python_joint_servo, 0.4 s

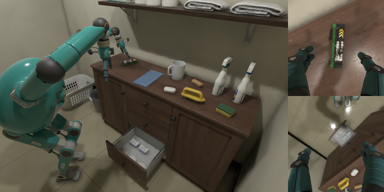R joints 161 64 -90 85 -55 107 148, 493 -144 961, 0 0 -100, 0 100 0, 126, tips 0 -75 146, 12 74 147, -12 74 147. L joints 138 99 -97 85 -91 79 -57, 598 522 808, 34 21 -92, 32 -94 -9, 114, tips 0 67 146, 12 -65 147, -12 -65 147. Torso joints 291. Camera 600 -934 1359, 9 81 -58, 99 -11 1
right.servo_j([2.803, 1.114, -1.578, 1.484, -0.963, 1.862, 2.580])
right.gripper.move(0.126)
right.move_thumb(0.000, -0.075, 0.146)
right.move_index(0.012, 0.074, 0.147)
right.move_middle(-0.012, 0.074, 0.147)
left.servo_j([2.411, 1.735, -1.694, 1.490, -1.591, 1.383, -0.998])
left.gripper.move(0.114)
left.move_thumb(0.000, 0.067, 0.146)
left.move_index(0.012, -0.065, 0.147)
left.move_middle(-0.012, -0.065, 0.147)
torso.move(0.291)

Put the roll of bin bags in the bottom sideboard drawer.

left.servo_j([2.333, 1.712, -1.711, 1.458, -1.587, 1.285, -1.012])
left.gripper.move(0.091)
left.move_thumb(0.000, 0.054, 0.146)
left.move_index(0.012, -0.053, 0.147)
left.move_middle(-0.012, -0.053, 0.147)
